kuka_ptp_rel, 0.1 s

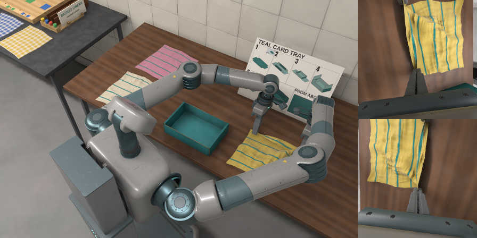R joints 106 32 -119 64 -65 92 105, 693 -331 23, -24 -5 -97, 95 20 -24, 2. L joints 97 -5 -97 54 113 -92 -20, 639 -119 26, -24 -6 -97, -95 -20 24, 2. Torso joints 509. Base. Camera -228 -602 1257, 41 49 -77, 73 -68 -4

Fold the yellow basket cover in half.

R: PTP_REL {A1 -0.27, A2 -0.07, A3 0.04, A4 -0.75, A5 0.08, A6 0.12, A7 -0.47}
R: GRIP(25.9)
L: PTP_REL {A1 -0.02, A2 0.07, A3 -0.12, A4 0.17, A5 -0.21, A6 0.17, A7 0.11}
L: GRIP(26.3)
